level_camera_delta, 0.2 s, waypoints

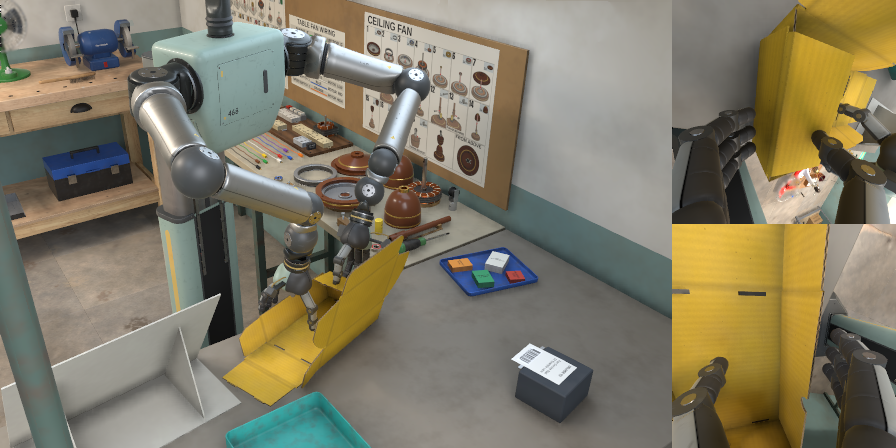R -122 981 1328, -17 98 11, -84 -20 51, 115, tips 0 -75 142, 23 62 150, 0 58 151, -23 55 151. L 18 951 1427, -28 85 -44, -45 -52 -72, 64, tips 0 41 145, 23 -40 147, 0 -41 147, -23 -41 147. Base. Camera 1834, 0 48 87, 100 0 0

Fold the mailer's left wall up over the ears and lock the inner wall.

R489498478498503496508t500498499i500506498m500506499r500506499 L500501500500500500499t500499500i500500500m500500500 B500500500
